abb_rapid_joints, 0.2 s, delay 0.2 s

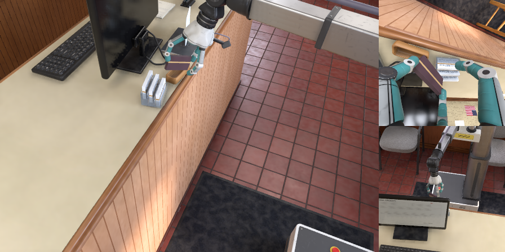R joints -79 167 167 15 -74 -94, 153 838 125, -19 32 -93, -96 13 24, 85, tips 0 -59 146, 33 19 146, -46 30 147. Torso joints 870. Camera -623 530 733, 64 23 -73, 38 -92 5
MoveAbsJ [-78.8,166.9,166.9,14.8,-74.1,-93.5], vmax, fine, tool0;
g_MoveTo 85.4;
Set_thumb [0.0,-58.8,146.4];
Set_index [33.2,19.1,145.6];
Set_middle [-46.4,29.5,146.5];
Set_torso [869.9];

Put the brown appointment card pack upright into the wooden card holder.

MoveAbsJ [-78.4,193.0,193.0,3.8,-81.6,-116.2], vmax, fine, tool0;
g_MoveTo 73.9;
Set_thumb [0.0,-48.6,146.5];
Set_index [33.8,19.8,145.4];
Set_middle [-37.7,17.9,145.7];
